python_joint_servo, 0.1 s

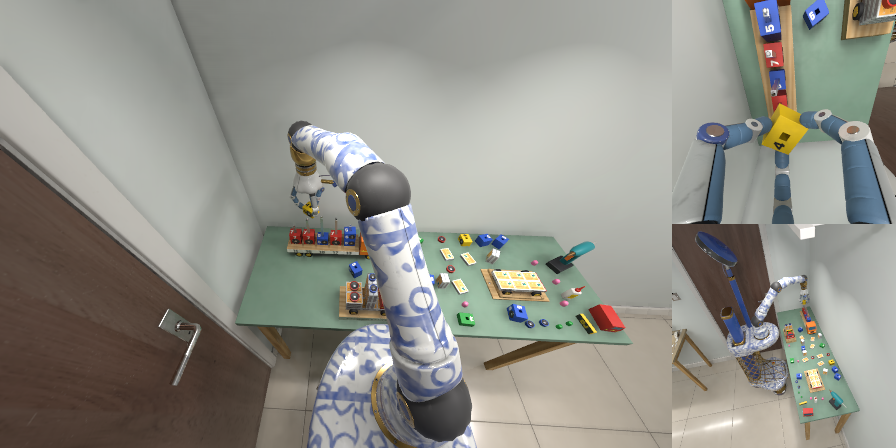R joints -25 40 7 66 -5 74 -114, 557 274 266, 0 0 -100, -82 57 0, 40, tips 0 -24 144, 27 13 146, -27 13 146. Torso joints 577. Base. Camera 18 156 799, 66 4 -75, 6 -100 0
arm.servo_j([-0.435, 0.705, 0.123, 1.145, -0.081, 1.291, -1.982])
arm.gripper.move(0.040)
arm.move_thumb(0.000, -0.024, 0.144)
arm.move_index(0.027, 0.013, 0.146)
arm.move_middle(-0.027, 0.013, 0.146)
torso.move(0.577)
base.move(0.000, 0.000, 0.000)

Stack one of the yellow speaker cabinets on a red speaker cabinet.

arm.servo_j([-0.468, 0.811, 0.197, 0.971, -0.144, 1.368, -2.234])
arm.gripper.move(0.025)
arm.move_thumb(0.000, -0.020, 0.142)
arm.move_index(0.009, 0.010, 0.140)
arm.move_middle(-0.009, 0.009, 0.140)
